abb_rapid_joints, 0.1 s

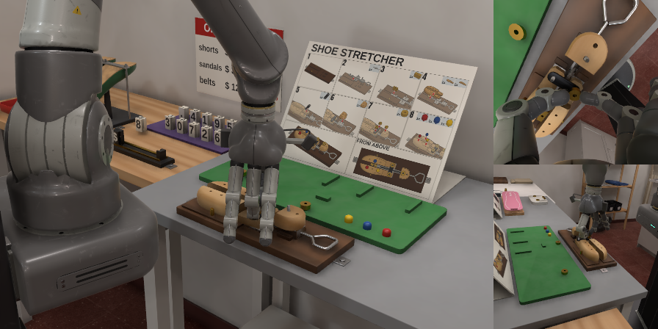R joints -54 17 -52 138 13 40 105, 408 31 53, -1 0 -100, -68 -73 0, 15, tips 0 -22 157, 30 121 160, 0 16 159, -30 119 162. Torso joints 745. Camera -159 -744 547, 53 75 -39, 82 -57 1
MoveAbsJ [-53.7,16.7,-52.1,137.6,13.4,40.2,105.1], vmax, fine, tool0;
g_MoveTo 14.8;
Set_thumb [0.0,-21.7,157.4];
Set_index [30.3,121.4,159.5];
Set_middle [0.0,16.4,158.7];
Set_ring [-30.3,119.4,161.6];
Set_torso [744.9];

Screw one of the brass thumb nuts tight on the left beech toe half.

MoveAbsJ [-59.2,19.3,-58.5,137.8,18.5,41.5,125.7], vmax, fine, tool0;
g_MoveTo 0.0;
Set_thumb [0.0,-19.3,156.4];
Set_index [30.3,113.4,165.5];
Set_middle [0.0,13.1,158.3];
Set_ring [-30.3,113.4,166.5];
